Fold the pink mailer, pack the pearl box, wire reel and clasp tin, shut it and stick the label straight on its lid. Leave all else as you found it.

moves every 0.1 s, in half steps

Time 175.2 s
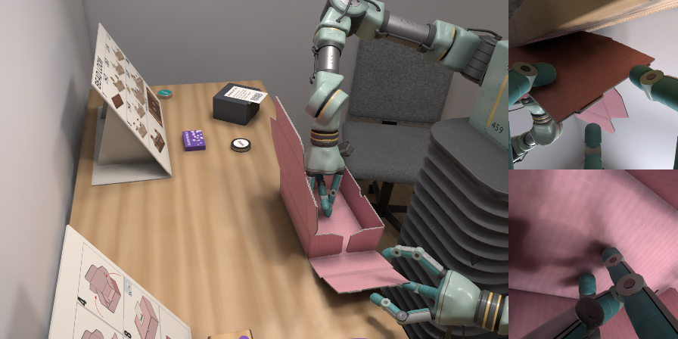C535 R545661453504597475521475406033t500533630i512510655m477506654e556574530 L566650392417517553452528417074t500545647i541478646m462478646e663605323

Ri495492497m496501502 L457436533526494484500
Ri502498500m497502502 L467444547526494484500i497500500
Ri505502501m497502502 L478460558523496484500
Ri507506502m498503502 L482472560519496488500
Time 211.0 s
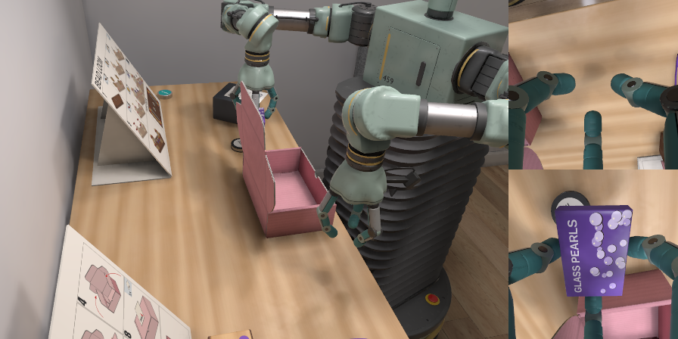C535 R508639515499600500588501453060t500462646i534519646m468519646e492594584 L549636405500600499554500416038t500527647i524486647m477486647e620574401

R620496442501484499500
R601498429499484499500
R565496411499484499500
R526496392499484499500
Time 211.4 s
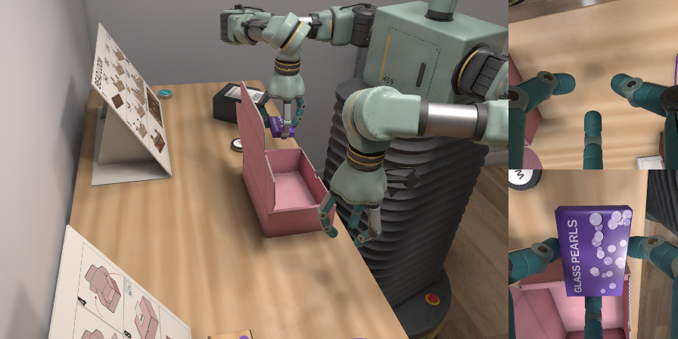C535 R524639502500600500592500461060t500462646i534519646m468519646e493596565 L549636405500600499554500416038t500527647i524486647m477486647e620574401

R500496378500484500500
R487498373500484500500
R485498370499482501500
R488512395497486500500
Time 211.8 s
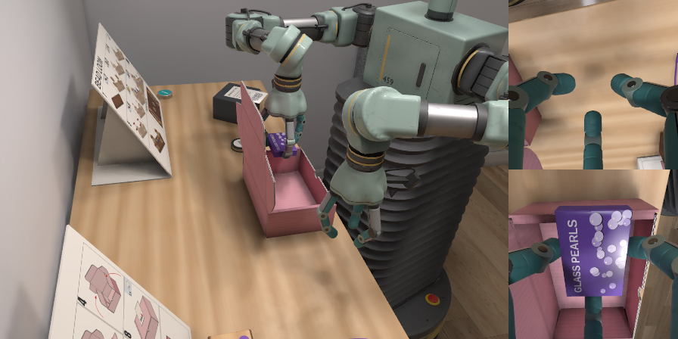C535 R522639480500600501596500471060t500462646i534519646m468519646e498592547 L549636405500600500554500416038t500527647i524486647m477486647e620574401

R491534437
R495558477
R497572500i487490496m510492497
R500574506500500500500
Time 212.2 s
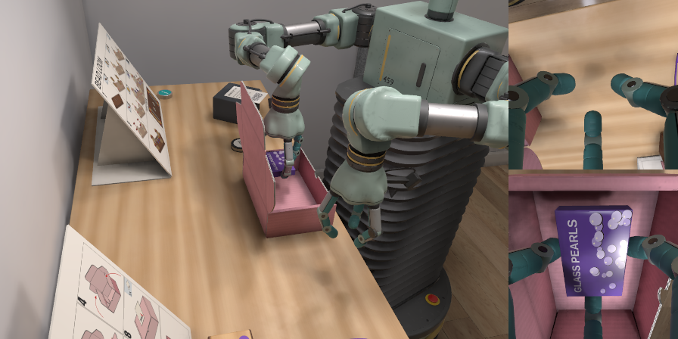C535 R521649474500600500596500473060t500462646i534519646m468518646e500597541 L549636405500600499554500416038t500527647i524486647m477486647e620574401

R501568504
R503556503
R501542501
R500530503
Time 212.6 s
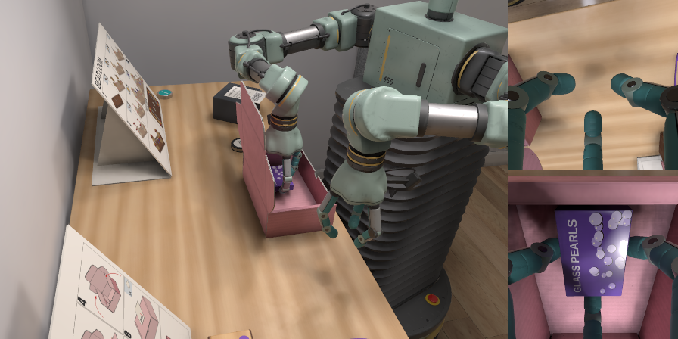C535 R522659474500600500596500473060t500462646i534519646m468518646e501604541 L549636405500600500554500416038t500527647i524486647m477486647e620574401

R500524503499500501500
R500518503t500506499i493495498m505496499
Rt500501500i499500500m501500500
Rt500499500i501501500m499501500
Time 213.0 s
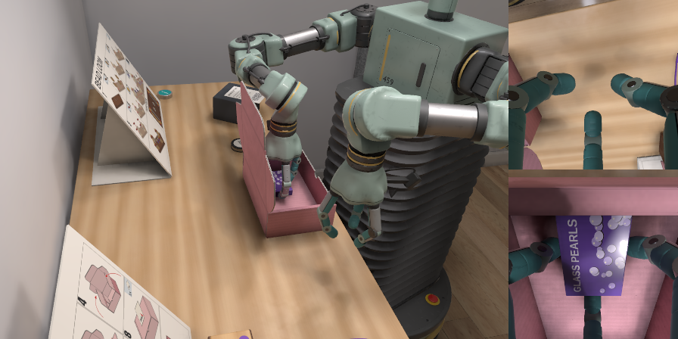C535 R521662474500600500596500473062t500461647i535520647m467519646e501607541 L549636405500600500554500416038t500527647i524486647m477486647e620574401

Rt500497500i502501500m498501500
Rt500496500i503501500m497502500
Rt500494500i505503500m494503500
Ri504502500m495503500
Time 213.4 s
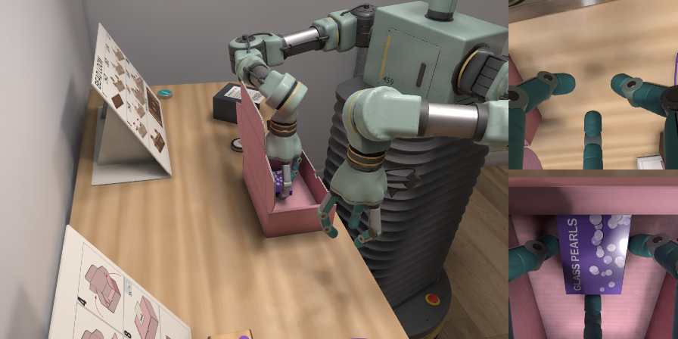C535 R522662474500600500596500473072t500456647i539522647m463521646e501607541 L549636405500600500554500416038t500527647i524486647m477486647e620574401

hold
hold
Rm499501500
hold
R501498504
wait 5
R500498503
R498498504
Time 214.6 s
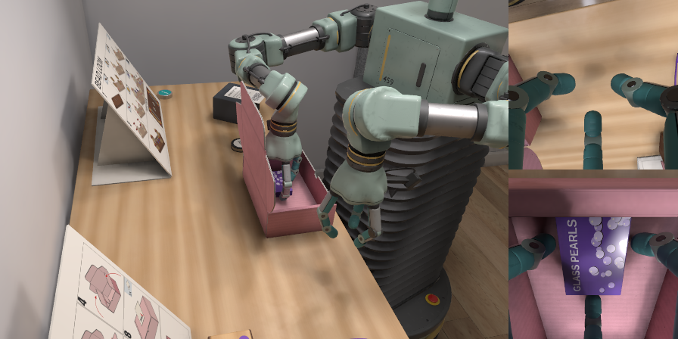C535 R521662474500600500596500473076t500454647i540523647m460523646e501607541 L549636405500600500554500416038t500527647i524486647m477486647e620574401

hold
hold
hold
R501480501
R501458501
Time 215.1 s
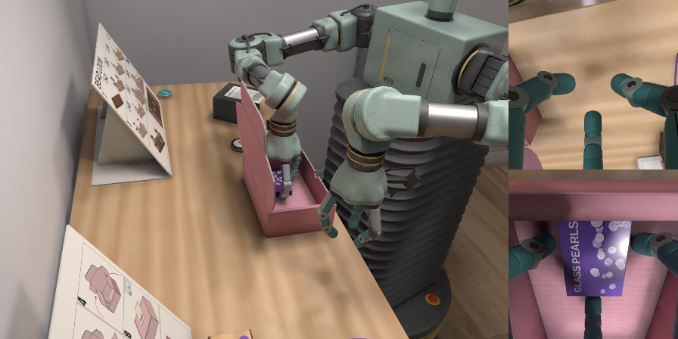C535 R521662474500600500596500473076t500454647i540523647m460523646e501607542 L549636405500600500554500416038t500527647i524486647m477486647e620574401

R501428501
R501408504e499448493
R501394504
R501396510500502500500
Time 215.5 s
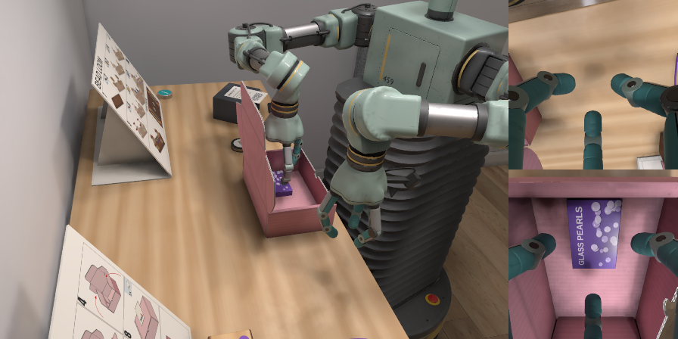C535 R521648474500600500596500473076t500454647i540523647m460523646e500598541 L549636405500600500554500416038t500527647i524486647m477486647e620574401

R507426543500518500500
R512462584501538499500
R515492617501554499500
R516502627500558500500
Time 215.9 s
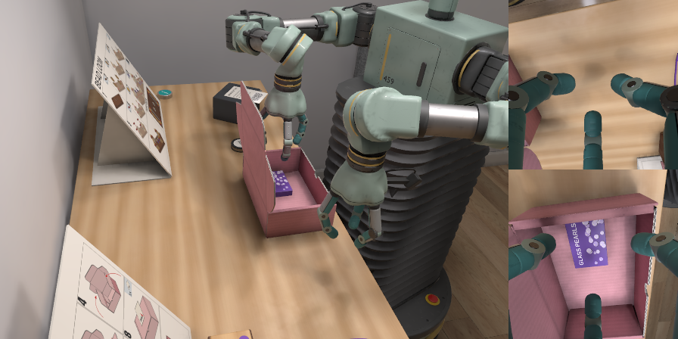C535 R523639485500600500590500457076t500454647i540523647m460523646e497594549 L549636405500600500554500416038t500527647i524486647m477486647e620574401

R517504628500558500500
R512502622500558500500
R477502605501560499500
R437502585501560499500
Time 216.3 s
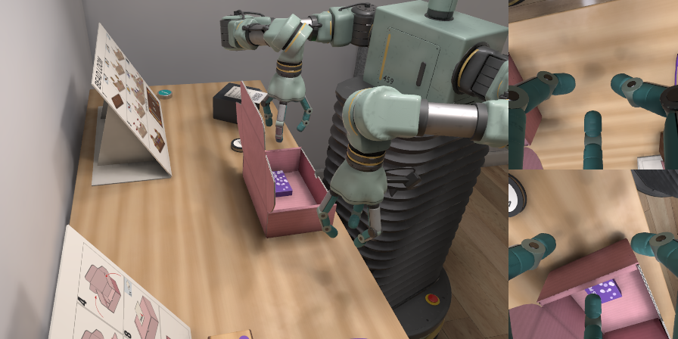C535 R524640506499600499570500428076t500454647i540523647m460523646e493599566 L549636405500600500554500416038t500527647i524486647m477486647e620574401

R405502571501558499500
R394502565500558500500
R392502563500558500500
R398500561500556500500
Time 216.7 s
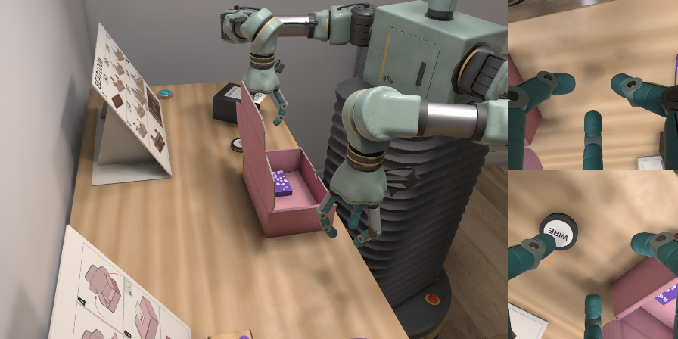C535 R506641517500600500541500409076t500454647i540523647m460523646e492600583 L549636405500600500554500416038t500527647i524486647m477486647e620574401

R429500544500538500500
hold
hold
hold
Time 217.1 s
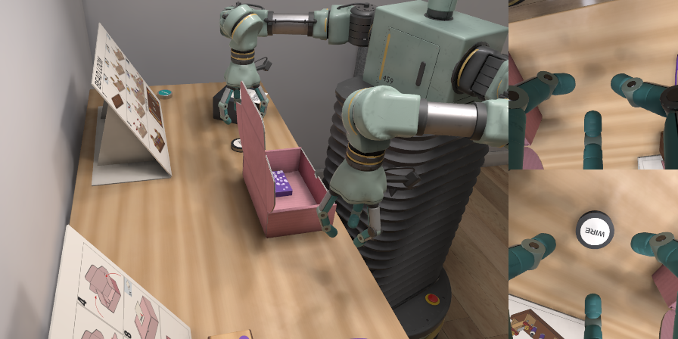C535 R497641522500600500525500403076t500454647i540523647m460523646e493600590 L549636406500600499554500416038t500527647i524486647m477486647e620574401

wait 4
R503498500
hold
hold
hold
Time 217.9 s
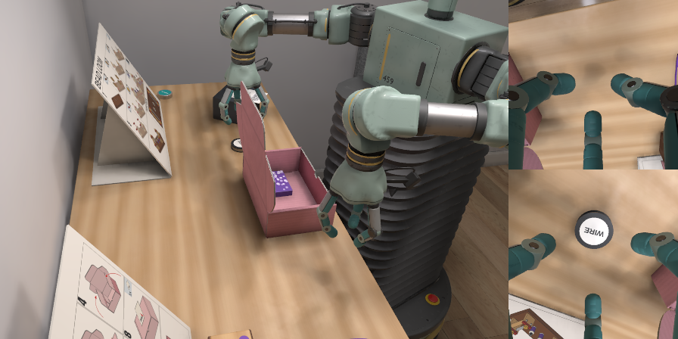C535 R497641522500600500525500403076t500454647i540523647m460523646e493600590 L549636405500600499554500416038t500527647i524486647m477486647e620574401

R501530501
R501562501
R501590501500502500500
R501590501
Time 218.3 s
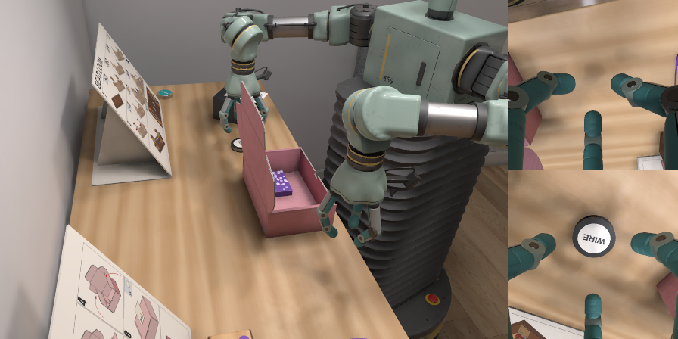C535 R497647522500600500525500403076t500454647i540523647m460523646e494606591 L549636405500600499554500416038t500527647i524486647m477486647e620574401

R501574501
R501552501
R501534501
R501526501
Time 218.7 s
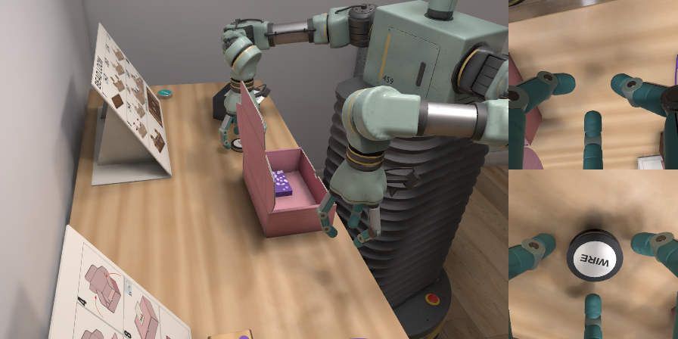C535 R497660522500600500525500403076t500454647i540523647m460523646e495613592 L549636405500600499554500416038t500527647i524486647m477486647e620574401

R501518501
hold
hold
Rt500504500i496498500m503498500
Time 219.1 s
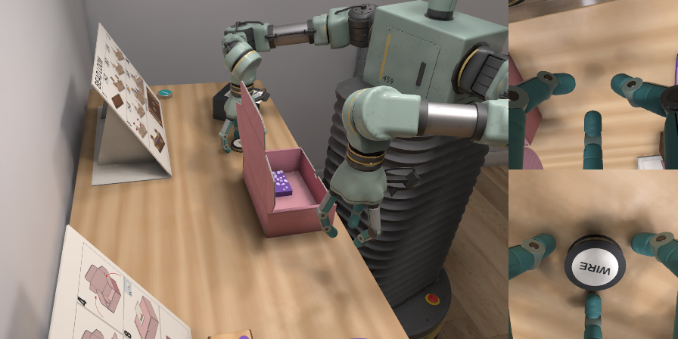C535 R497663522500600500524500403076t500454647i540523647m460523646e495614592 L549636405500600499554500416038t500527647i524486647m477486647e620574401

Rt500512500i489494500m510494500
Rt500512500
Rt500512500i489494500m510494500
Rt500513500i489494500m510494500
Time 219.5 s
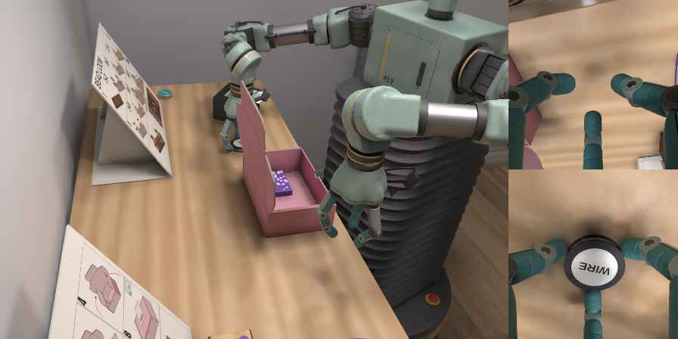C535 R497663522500600500524500403054t500466647i531518647m469517646e495614592 L549636405500600499554500416038t500527647i524486647m477486647e620574401

Rt500502500i496498500m507496501
Rt500503498i494497498m505498498
Rt500507496i489494495m510495495
Rt500512496i485492494m513493494
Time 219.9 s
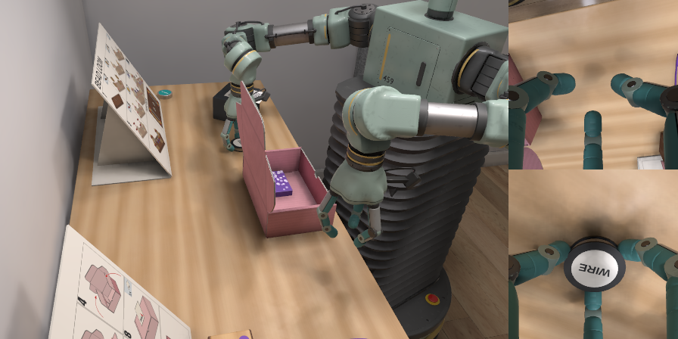C535 R497663522500600500524500403049t500469646i529516647m472516646e495614592 L549636405500600499554500416038t500527647i524486647m477486647e620574401

hold
R501494501t500510497
R501482501
R501464501
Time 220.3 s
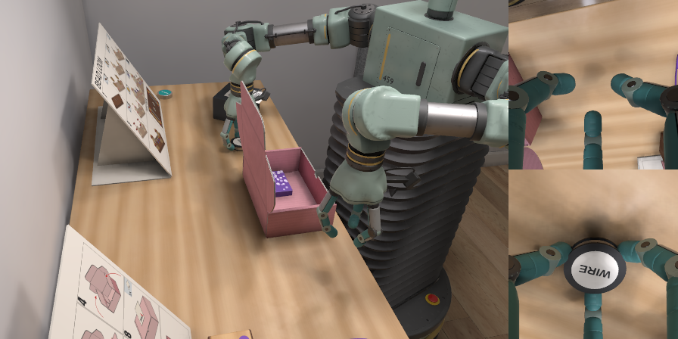C535 R497662522500600500524500403048t500470646i528517646m472516646e495614592 L549636405500600499554500416038t500527647i524486647m477486647e620574401

R501432501
R503406500
R503386500
R503388500
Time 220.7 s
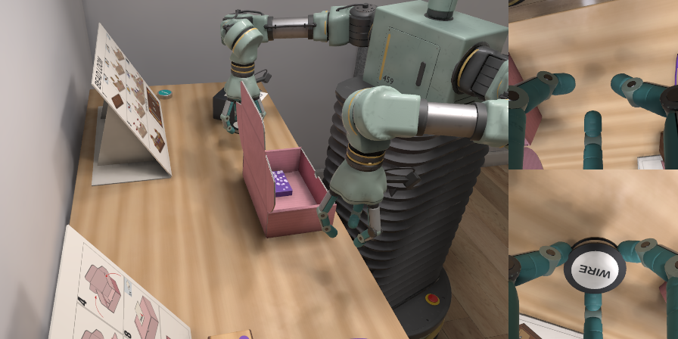C535 R497647522500600500524500403048t500470646i528517646m472516646e494606591 L549636405500600499554500416038t500527647i524486647m477486647e620574401

R501420501
R501458501
hold
hold
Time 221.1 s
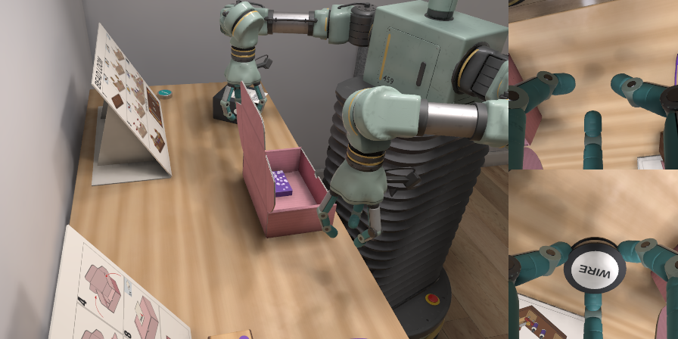C535 R497639522500600500524500403048t500470646i528517646m472516646e493599590 L549636405500600499554500416038t500527647i524486647m477486647e620574401

hold
R539498481
R578498458
R610498440e494508416
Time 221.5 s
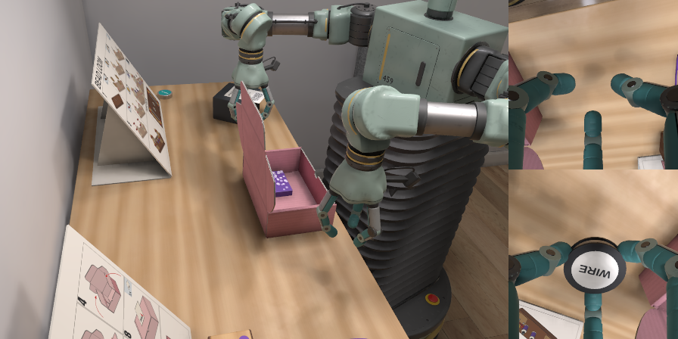C535 R502639519500600500524500403048t500470646i528517646m472516646e493600586 L549636406500600499554500416038t500527647i524486647m477486647e620574401

R616498434
R611496431
R602498428
R571496411
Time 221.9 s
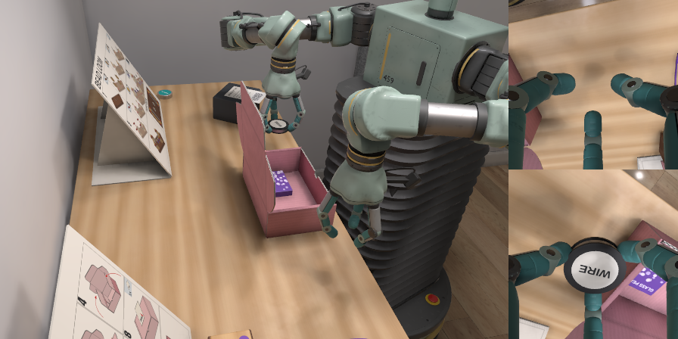C535 R521639508500600500524500403048t500470646i528517646m472516646e493601568 L549636405500600499554500416038t500527647i524486647m477486647e620574401

R539496394
R514496376
R507498371
R507498371
